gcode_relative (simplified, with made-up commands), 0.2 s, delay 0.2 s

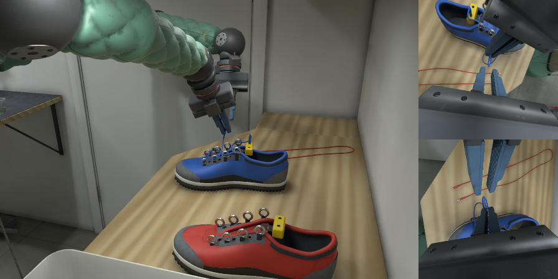R 761 298 119, 31 31 -90, 94 4 34, 4. L 759 352 136, 2 -47 -88, -100 -4 0, 14. Base. Camera 862 -610 467, -15 91 -38, 99 15 -1

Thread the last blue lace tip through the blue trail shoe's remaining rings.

T1 G91 G1 X0.0 Y0.0 Z0.0 A0.0 B0.0 C0.0 S0.0
T2 G91 G1 X-0.1 Y-3.5 Z-3.0
